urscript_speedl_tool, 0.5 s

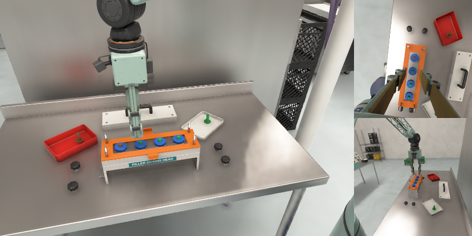R -121 471 639, 1 100 0, -22 0 98, 50. Base. Camera 1505, 1 57 82, 100 -1 0

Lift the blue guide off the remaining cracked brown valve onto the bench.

speedl(in_tool([0.087, 0.000, 0.066, 0.00, 0.00, 0.00]), a=5)
rq_move(183)
set_base([0.000, 0.000, 0.000])
